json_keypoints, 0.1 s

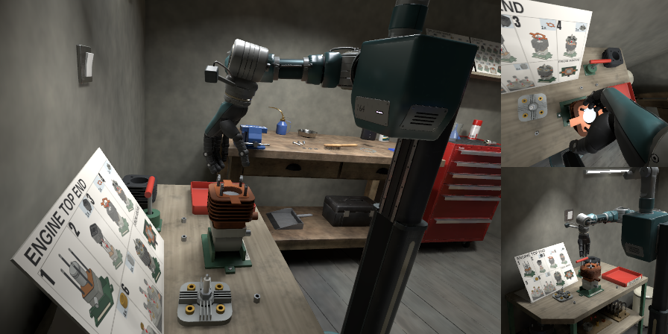R 458 46 1071, -30 31 -91, 61 -67 -43, 75, tips 15 2 125, 21 92 126, 4 91 125, -12 92 122, -28 94 108. Base. Camera 573 645 1265, -26 -92 -30, -97 23 12
{"arm": {"points": [493.4, 9.5, 1180.0, 428.7, 77.6, 1091.6, 486.9, 14.5, 1051.3], "thumb": [14.9, 1.7, 124.6], "index": [20.6, 91.7, 125.5], "middle": [4.3, 91.4, 125.0], "ring": [-12.5, 92.2, 121.9], "little": [-28.1, 93.6, 107.7]}, "base": [0.0, 0.0, 0.000]}

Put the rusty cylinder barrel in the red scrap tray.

{"arm": {"points": [485.1, -69.5, 1167.1, 429.2, 23.8, 1097.6, 468.1, -42.9, 1041.9], "thumb": [15.0, 1.3, 124.5], "index": [20.6, 91.5, 125.8], "middle": [4.3, 91.2, 125.0], "ring": [-12.5, 92.7, 121.9], "little": [-28.0, 94.1, 107.5]}}
